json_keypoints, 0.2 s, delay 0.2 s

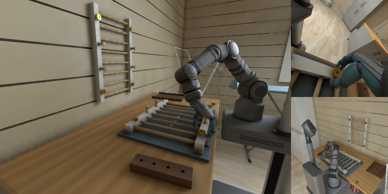R 251 412 62, 12 -5 -99, -90 42 -13, 37, tips 12 15 105, 20 64 105, 5 64 105. Base. Camera 207 930 309, 46 -85 -24, -88 -47 0
{"arm": {"points": [236.3, 417.5, 181.2, 276.4, 399.7, 66.0, 225.3, 423.4, 58.6], "thumb": [12.3, 14.5, 104.7], "index": [20.2, 63.9, 105.2], "middle": [5.1, 63.9, 105.1]}, "base": [0.0, 0.0, 0.000]}

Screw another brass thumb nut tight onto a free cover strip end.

{"arm": {"points": [235.2, 403.4, 180.8, 272.8, 427.5, 65.8, 225.5, 397.2, 58.0], "thumb": [12.5, 14.3, 104.7], "index": [20.2, 64.5, 105.2]}, "base": [0.0, -0.1, 0.000]}
